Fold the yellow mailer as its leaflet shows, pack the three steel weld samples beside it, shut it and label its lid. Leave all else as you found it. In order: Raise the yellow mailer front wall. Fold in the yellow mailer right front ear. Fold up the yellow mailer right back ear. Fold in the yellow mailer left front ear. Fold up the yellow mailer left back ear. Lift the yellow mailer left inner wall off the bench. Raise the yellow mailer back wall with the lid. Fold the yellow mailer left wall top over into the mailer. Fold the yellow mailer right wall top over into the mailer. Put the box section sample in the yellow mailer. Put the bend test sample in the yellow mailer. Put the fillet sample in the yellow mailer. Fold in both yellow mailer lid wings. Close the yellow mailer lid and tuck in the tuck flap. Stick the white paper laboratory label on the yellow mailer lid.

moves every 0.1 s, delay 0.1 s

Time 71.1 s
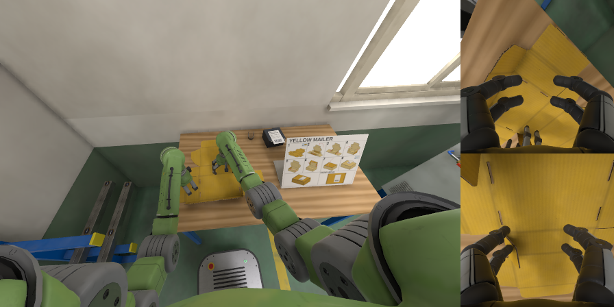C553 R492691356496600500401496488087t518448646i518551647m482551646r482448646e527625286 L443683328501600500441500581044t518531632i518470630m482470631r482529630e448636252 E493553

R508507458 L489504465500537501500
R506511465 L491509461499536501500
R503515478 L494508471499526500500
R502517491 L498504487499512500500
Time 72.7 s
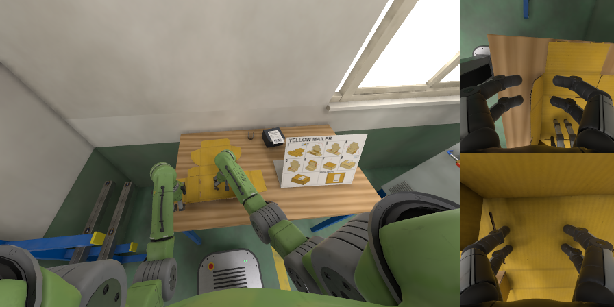C553 R493703344499600501401499488086t518448647i518550646m482550646r482447646e530632277 L438686315500600500487500599043t519530631i518470630m482470631r482529630e448639241 E493553

Ri500502501m500502501
Rr500505502
hold
Ri500502501r500505502
Ri500503501
Rm500502500r500506502
hold
L500502504
Rr500506502 L500502505
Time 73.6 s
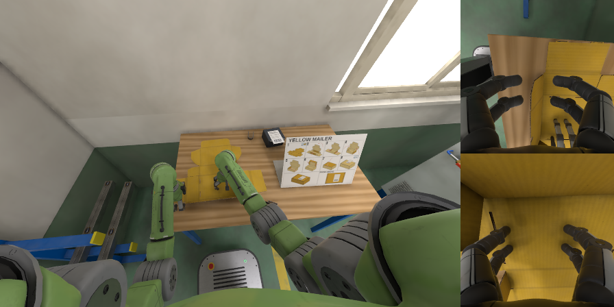C553 R493703344499600501401499488085t518449647i518551646m482551647r482448646e530632276 L438686315500600500487500599043t519530631i518470630m482470631r482529630e447639241 E493553

hold
Rr500507502
Rt500499500
Rm500502500
L499514502
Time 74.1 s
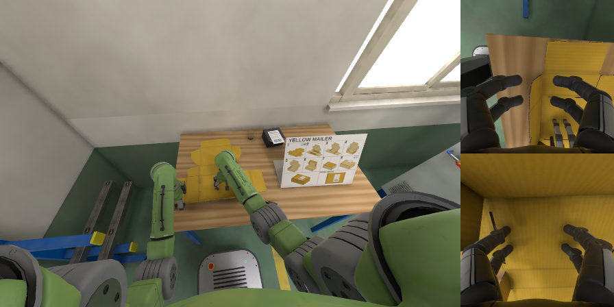C553 R493703344499600501401499488086t518449647i518551646m482551647r482448646e530632276 L438686316500600500487500599043t519530631i518470630m482470631r482529630e447639242 E493553

L499534502
Ri500503502r500508502 L498544505
L497542509
L497529518
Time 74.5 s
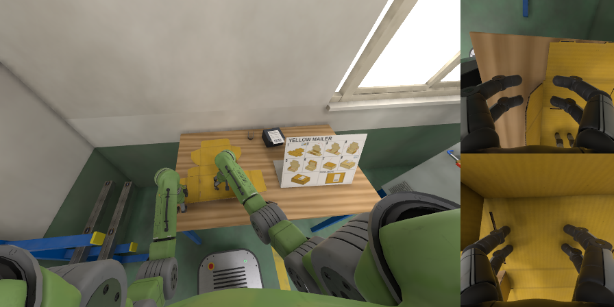C553 R493703344499600501401499488086t518449647i518551647m482552647r482448646e530632277 L438701317500600499487501599043t519530631i518470630m482470631r482529630e447643242 E493553

Ri500504501m500500499 L497514527
Rm500499500 L501502534
L506497537
Rr500509502 L513495535501500500500
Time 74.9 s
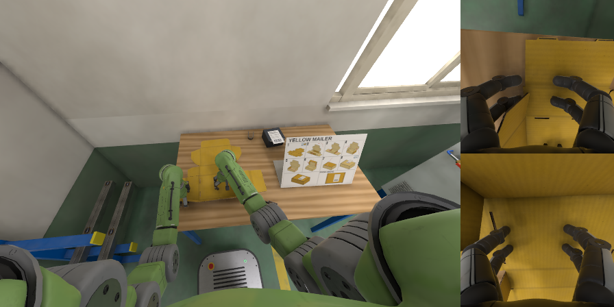C553 R494703344499600501401499488086t518449647i518551647m482552647r482448647e530632277 L438704329500600499487501599043t519530631i518470630m482469631r482529630e446642254 E493553

L520495531
L527496524
L532497517m500502500
L535499511
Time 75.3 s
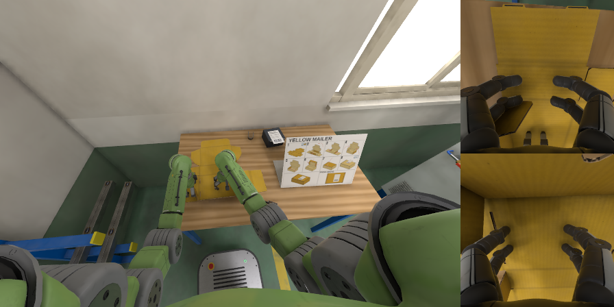C553 R494703344499600501401499488086t518449647i518551647m482551647r482448647e530632276 L448702339500600500488500599043t519530631i518470630m482469631r482529630e448639263 E493553

Ri500504500 L536500507
L534503498
Rr500509501 L531506488
L513507492m500500499
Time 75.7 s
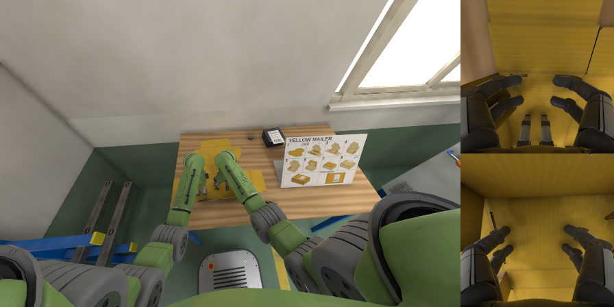C553 R493703344500600501401500488087t518449647i518551646m482552647r482449646e530632276 L463703338500600500487500599043t519530631i518470630m482471631r482529630e452639262 E493553

Rm500499500 L488506507
Rr500509502 L468504515
L459502510m500499500
Ri500503501 L459496506499494499500
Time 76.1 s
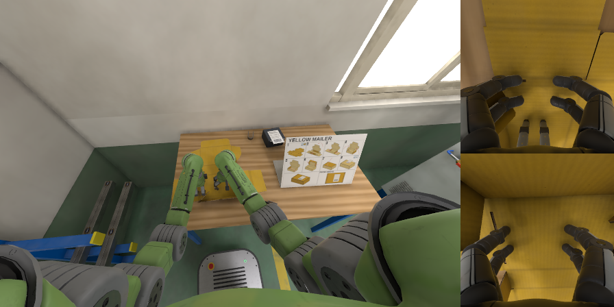C553 R493703343500600501401500488087t518449647i518552646m482552646r482449646e530632276 L453704340500600500487500599043t519530631i518470630m482471630r482529630e449638264 E493553

L463487507499484499500m500499501
L471478515498474498500
Rm500499500r500510502 L478475522497467497500e490487525
L485479527497463497500e491485529
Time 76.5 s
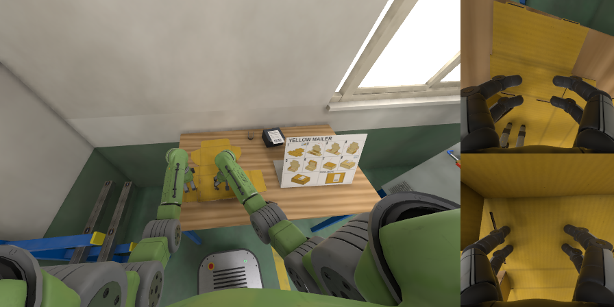C553 R494703344499600501401500488086t518449647i518551646m482551646r482448646e530632277 L441696346504600498455503589043t519530631i518470630m482470631r482529630e445635271 E493553

Rm500498500 L490488525497462497500e492485527
L494494524497462497500e493485524
L495497523497462496500e493486522
L496499523497462496500e493486521
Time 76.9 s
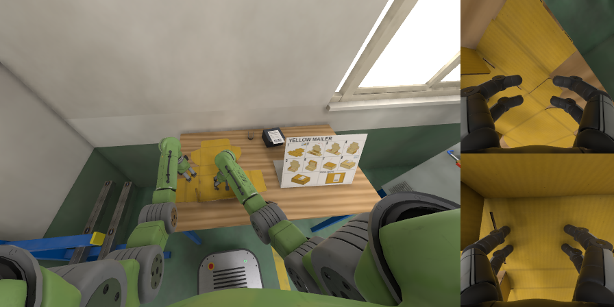C553 R494703344500600501401500488087t518449647i518551646m482551646r482448646e530632276 L438692355510599498415510552043t519530631i518470630m482470631r482529630e442628281 E493553

Rm500499501 L497502523497463496500e493487519
Rr500511502 L499508524498463497500
Ri500503502 L501516523498463497500
L502516517498472497500
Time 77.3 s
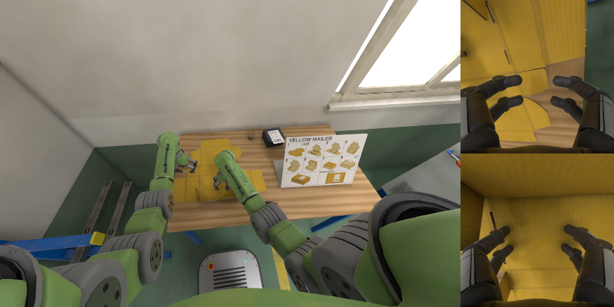C553 R494703344499600501401500488087t518449647i518551646m482551647r482448646e530632276 L437695365516599501401516500043t519530631i518470630m482470631r482529630e439623290 E493553

L501509509500486499500
Ri500503501
hold
Rm500500499 L500501501500501500500
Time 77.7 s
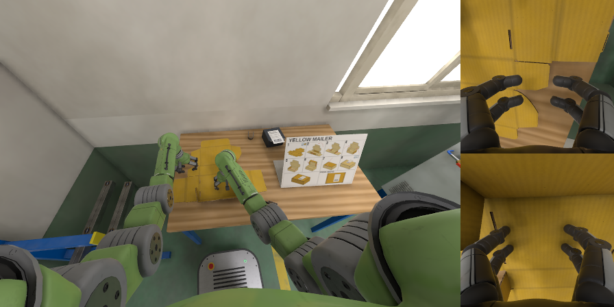C553 R494703344499600501401499488087t518449647i518551647m482551647r482449647e530632276 L438697367517599503402517487043t519530631i518470630m482470631r482529630e439622291 E493553

Rm500500499
hold
Rm500501500
Rr500511502
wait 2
Ri500502500
L500501501
hold
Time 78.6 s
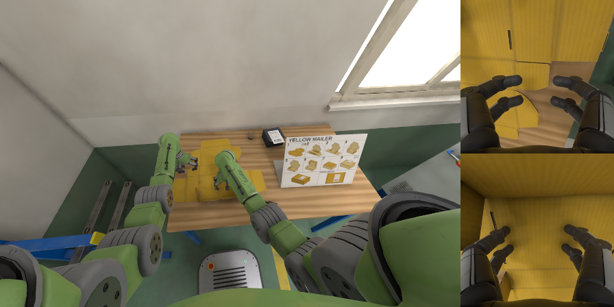C553 R494703344500600501401500488087t518449647i518552646m482551646r482449647e530632276 L438697367517599502402517488043t519530631i518470630m482470631r482529630e439622291 E493553

hold
Ri500502501 L500515500
L500528500
L500528500
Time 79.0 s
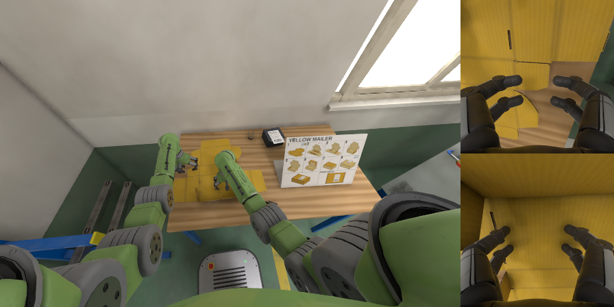C553 R494703344500600501401500488087t518449647i518552646m482551646r482449647e530632276 L438701366517599502402517488043t519530631i518470630m482470631r482529630e439622292 E493553

L499518501
L500509501
hold
Rm500500501 L505503501t500501501r500501501
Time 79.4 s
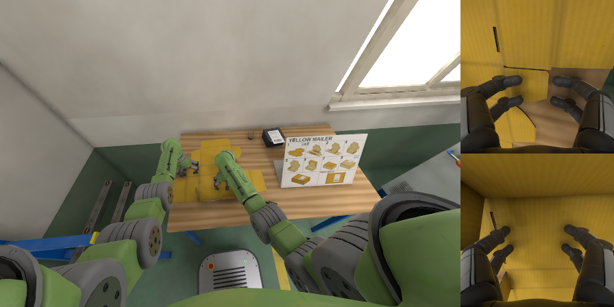C553 R494703344500600501401500488087t518449647i518551646m482551646r482449647e530632276 L438707367517599502402517488043t519529630i518470630m482470631r482529630e439621293 E493553

Ri500501502 L509504502499500499500
L510504502t500501501r500501501
L509503501
Rr500512501 L507503501
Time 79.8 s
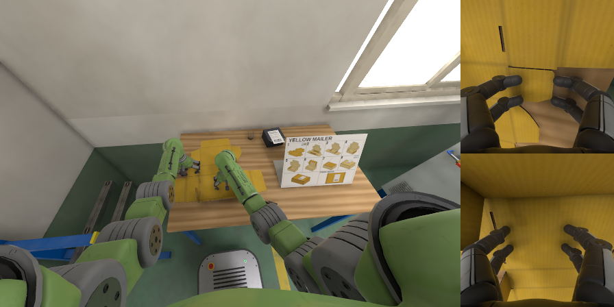C553 R494703344499600501401499488086t518449647i518551647m482550647r482448647e530632276 L440706367517599502402517488045t519532631i518470630m482470631r482531631e440621294 E493553

Ri500502501m500501500 L506503500
L505500500
Rr500513501 L505498500t499496500r500496500
L505494501t499494499r500495499
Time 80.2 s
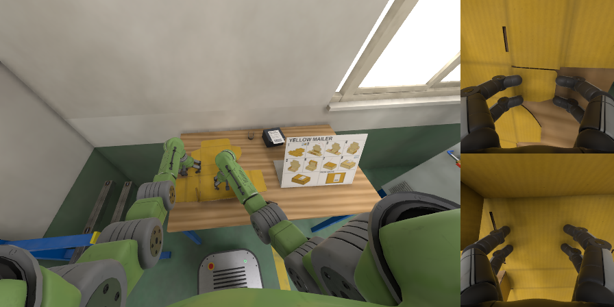C553 R494703344499600501401499488086t518449647i518551647m482550647r482448646e531632276 L441706367517599502402517488048t519534632i518470630m482470631r482534632e441621293 E493553

Rm500501500 L505491501t500493498
Rm500502500 L507488502t500492497r500493498
L509487502t500491497r500493498
Ri500503501r500513502 L511486502t500491497r500492498
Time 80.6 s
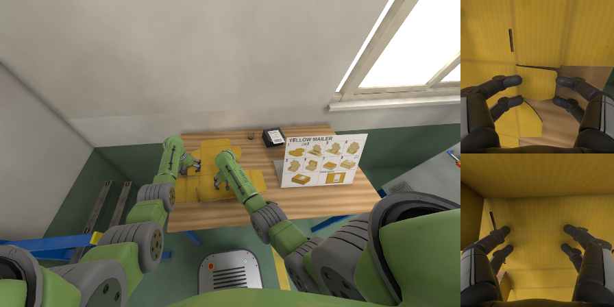C553 R494703344499600501401499488086t518449647i518551647m482550647r482448646e531632276 L442701367517599502402517488048t518534632i518470630m482470631r482533631e441622292 E493553

Rr500514502 L513487502t500490497
L515487503r500493499
L517488503r500493499
L520490503t501493498r500495500
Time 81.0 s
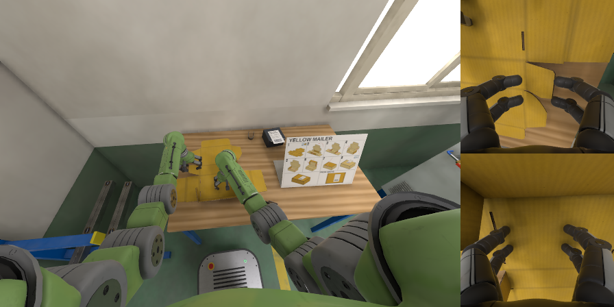C553 R494703344499600501401499488086t518449647i518551647m482551647r482448647e531632277 L445694368516599502402516488043t518529630i518470630m482470631r482528629e443621291 E493553

Rm500501499r500514501 L523493504
Rr500514501 L524495504t501497500r500500502
L525497504t500500501r500502503
Ri500502501m500499500 L525500503t500502502r500504504
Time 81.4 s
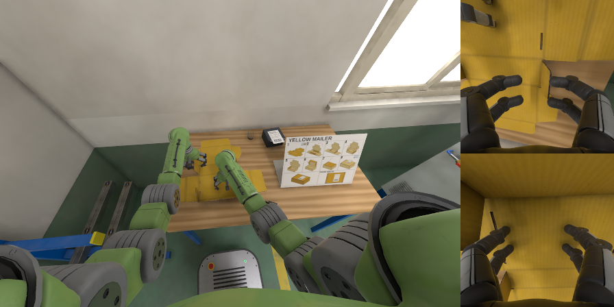C553 R494703344499600501401500488088t518449647i518552647m482552646r482449646e530632276 L453689369517599502402517488037t519524628i518470630m482470631r482524628e446620292 E493553

Ri500501501 L525502504t500504502r500505503
L524506503t500505501r500505503
Ri500500501 L523510503t500504501r500506503
L521513503
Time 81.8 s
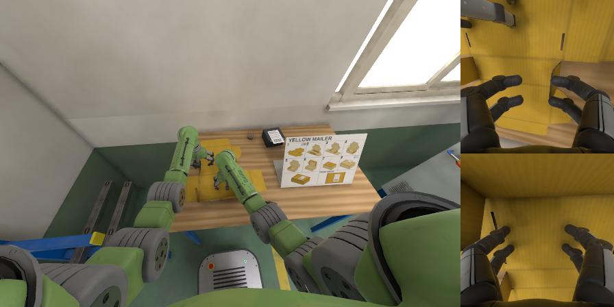C553 R494703344500600501401500488088t518449647i518553646m482551646r482450646e530632276 L464690370517599502402517488042t519528630i518470630m482470631r482527630e451619293 E493553

Rr500512502 L519516503r500506502
Ri500499501 L515518503t500501500r500506502
L511517503r500503500
Rr500512502 L508516502
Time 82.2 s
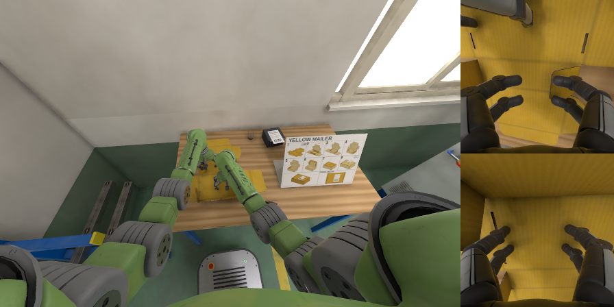C553 R494703344500600501401500488087t518449647i518552646m482551646r482449646e530632276 L471696371517599501402517488043t519530631i518470630m482470631r482532632e454618296 E493553

L506514502r500500499
L504513502
Ri500499501 L502507501r500499499
L499484498r500498499
